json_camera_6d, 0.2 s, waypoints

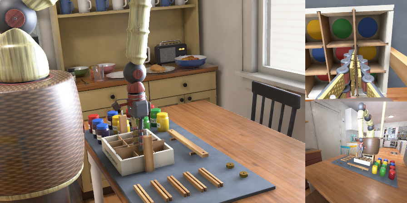R -45 164 1395, 7 96 26, 38 22 -90, 2. Camera 608, -7 -96 -26
{"arm": {"position": [-0.045, 0.164, 1.395], "rotation": [0.923, -0.157, 0.352, 0.380, 0.215, -0.900], "gripper": 0.002}}

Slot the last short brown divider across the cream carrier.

{"arm": {"position": [-0.045, 0.170, 1.396], "rotation": [0.922, -0.158, 0.352, 0.380, 0.215, -0.899], "gripper": 0.000}}
